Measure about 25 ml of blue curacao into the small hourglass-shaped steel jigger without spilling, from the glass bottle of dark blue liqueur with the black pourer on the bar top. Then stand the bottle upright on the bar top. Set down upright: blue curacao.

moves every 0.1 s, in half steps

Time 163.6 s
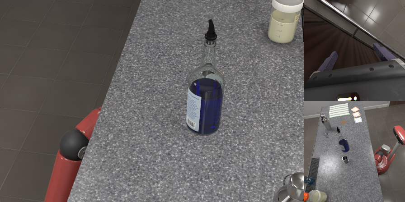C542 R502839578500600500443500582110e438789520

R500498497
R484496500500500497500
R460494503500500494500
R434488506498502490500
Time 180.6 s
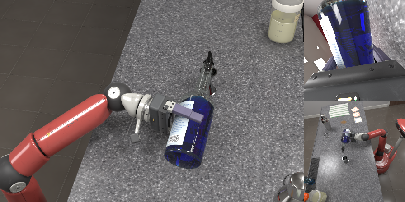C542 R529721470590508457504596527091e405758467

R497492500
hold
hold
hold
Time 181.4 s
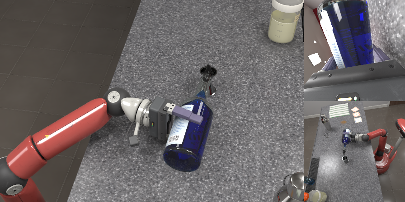C542 R528723468590505456499600510091e403759465

R495482496478500507500e505502494
R496474499483500504500
R497478500
hold
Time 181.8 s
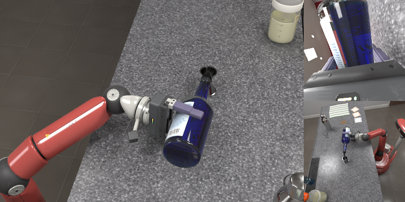C542 R528720468589504456496600499091e404759465

hold
hold
hold
hold
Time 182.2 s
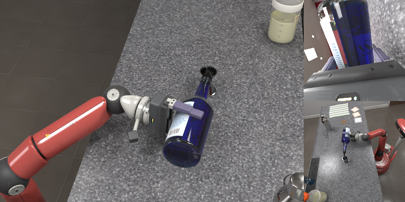C542 R528720468589503456496600500091e404759465

hold
hold
hold
hold
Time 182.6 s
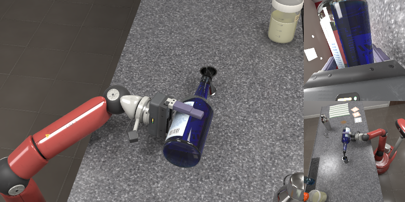C542 R528720468589503456496600500091e404759465

hold
hold
hold
hold
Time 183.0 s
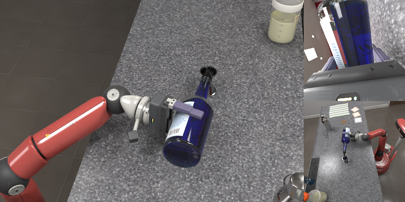C542 R528720468590503456496600500091e404759465

hold
hold
hold
hold
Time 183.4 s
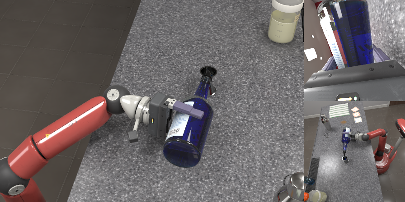C542 R528720468590503456496600500091e404759465

hold
hold
hold
hold
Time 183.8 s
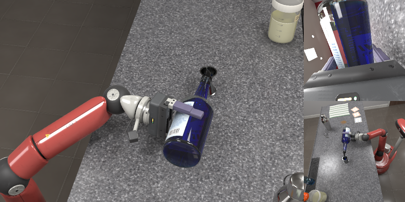C542 R528720468590503456496600500091e404759465

hold
hold
hold
hold
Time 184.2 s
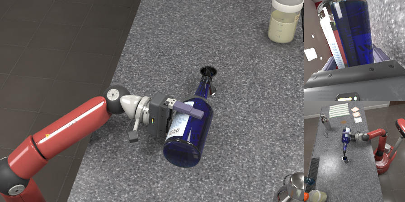C542 R528720468590503456496600500091e404759465

hold
hold
hold
hold
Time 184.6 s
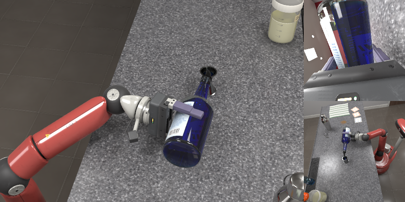C542 R528720468590503456496600500091e404759465

hold
hold
hold
hold
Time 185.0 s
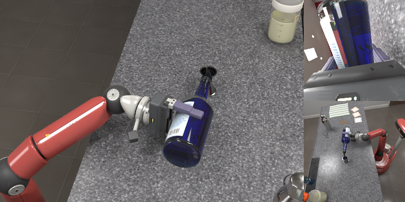C542 R528720468590503456496600500091e404759465

hold
hold
hold
hold
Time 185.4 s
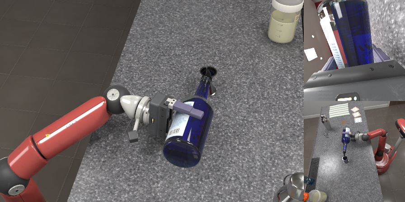C542 R528720468589503456496600500091e404759465

hold
hold
hold
hold
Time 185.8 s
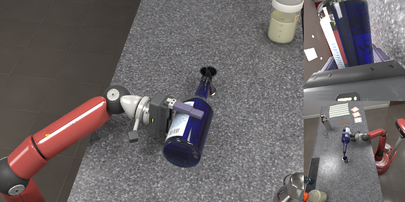C542 R528720468589503456496600500091e404759465

hold
hold
hold
hold
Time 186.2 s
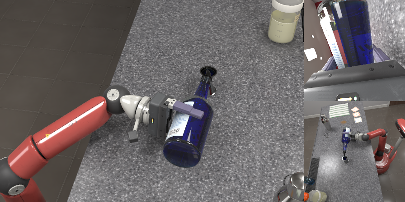C542 R528720468590503456496600500091e404759465

hold
hold
hold
hold
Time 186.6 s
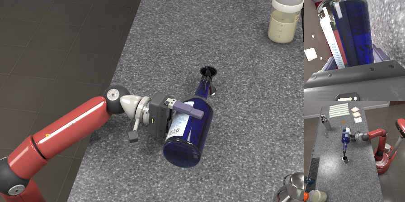C542 R528720468590503456496600500091e404759465

hold
hold
hold
R497496500501500498500
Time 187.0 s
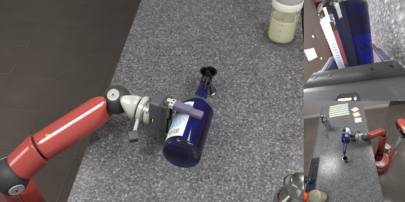C542 R528720468589503456496600500091e404759465

R497506500507500498500
R497516500512500495500
R498512499515500495500
R497502500517500496500
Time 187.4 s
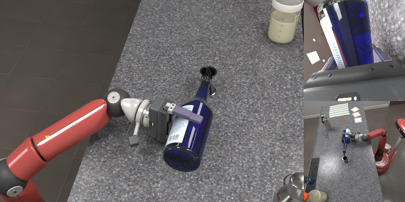C542 R528723468590505456499600508091e403759464

R499498502513500498500
R497496503505500497500
hold
hold
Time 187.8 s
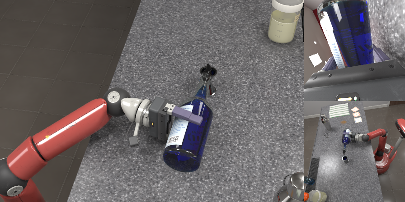C542 R528724469590506456500599514091e404759464

hold
hold
R498494499500500500500
hold
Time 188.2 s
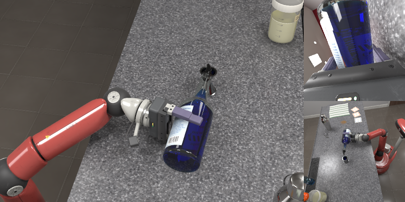C542 R528724468590506456500599514091e404759464

hold
hold
hold
hold
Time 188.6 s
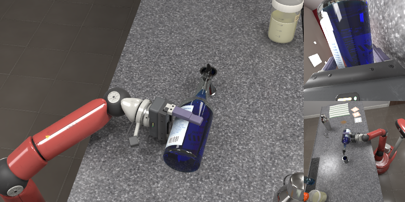C542 R528724469590506456500599514091e404759464

hold
hold
hold
R498486506512500495500
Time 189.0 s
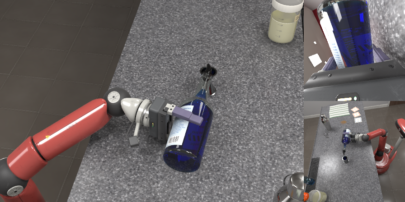C542 R528723469590506456501599515091e404759464

R499476510525500493500
R501468514529500491500
R501468514529500488500
R501470517530500487500
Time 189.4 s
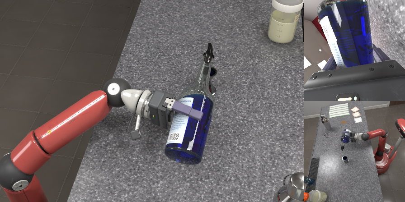C542 R529719471590509458507593535091e407758468

R501472517532498488500
R503474518532498488500
R504476517532500488500
R506478521532500488500
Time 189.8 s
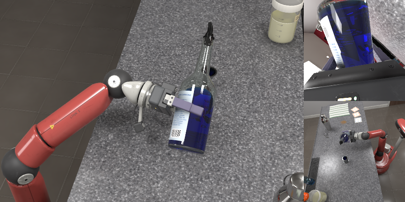C542 R530714476592512461516578561091e410757472

R507480522532498488500
R507482522532498488500
R506486521533500489500
R507490522533500489500
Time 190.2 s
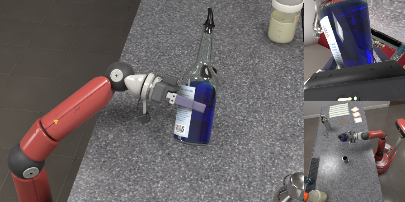C542 R533712481593514466521558579091e413757477

R510490522532498491500
R510492522532498491500
R509494524533500492500
R510494525533500492500
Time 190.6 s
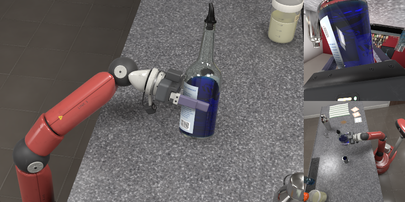C542 R536711486594516470523533591091e416756481

R512496526532500491500
R511496523532500491500
R510498525533498492500
R507502519528498492500
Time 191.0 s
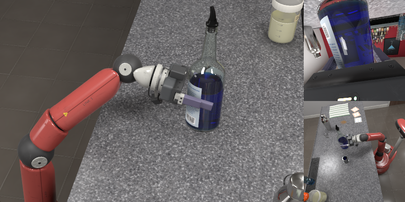C542 R539712492595517475524507597091e418756485

R505510515520500496500
R502522504510500498500
R499532502
R494524498
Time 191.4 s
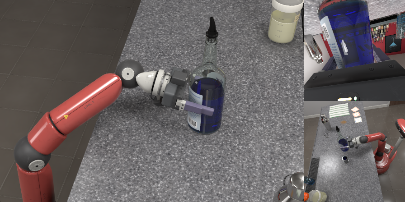C542 R540717494596517476524501597091e416756482

R496510499
R497502500
hold
hold
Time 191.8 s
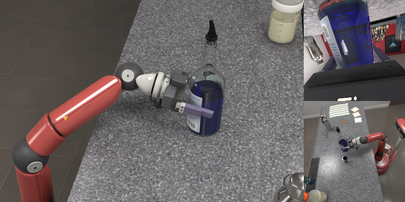C542 R540719494596517476524501597091e415756481

hold
R497500497503500500519
hold
hold
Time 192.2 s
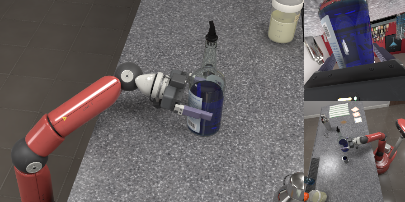C542 R539719493596517477524499597110e415756481

R502502501499500502500
R490500502500500503500
R472500505500500506500
R448500511502500510500
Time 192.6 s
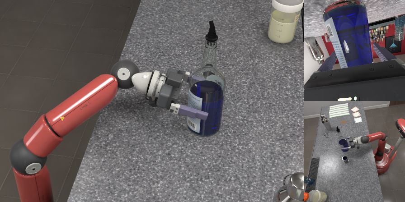C542 R535719494595520477524500597110e414756480

R429502518504500514500e487502470
R415502521505500518500
R412504522505500518500
R421508521504500517500
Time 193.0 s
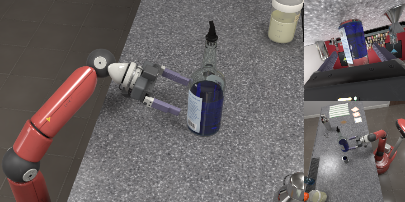C542 R517720499592532478524500597110e410757474

R438512520502498515500
R461510517502498513500
R485504508
R499502502500500503500
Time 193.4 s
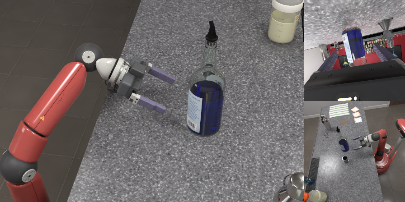C542 R510722502590539479523500597110e409757472

hold
hold
hold
hold
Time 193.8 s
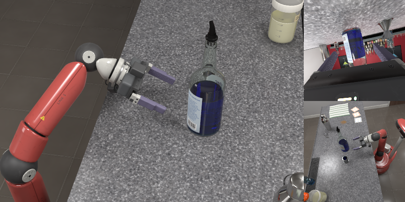C542 R510722502590539479523500597110e409757472

R504500498
hold
R503500497
hold
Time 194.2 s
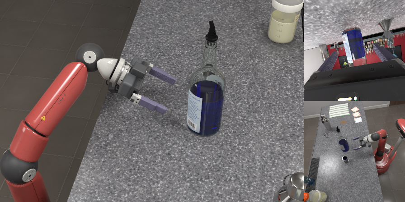C542 R511722502590539479523500597110e409757473

hold
hold
hold
hold
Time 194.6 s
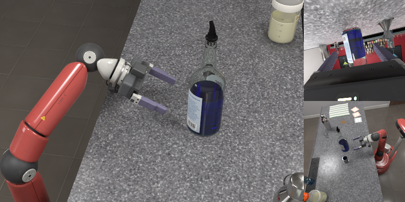C542 R511722502590539479523500597110e409757473

hold
hold
hold
hold
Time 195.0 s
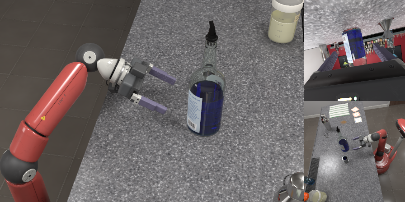C542 R511722502590539479523500597110e409757473

hold
hold
hold
hold
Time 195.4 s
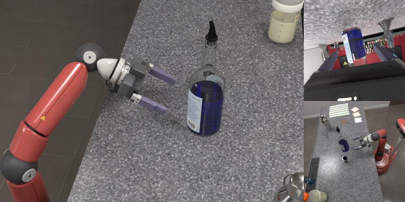C542 R511722502590539479523500597110e409757473

done
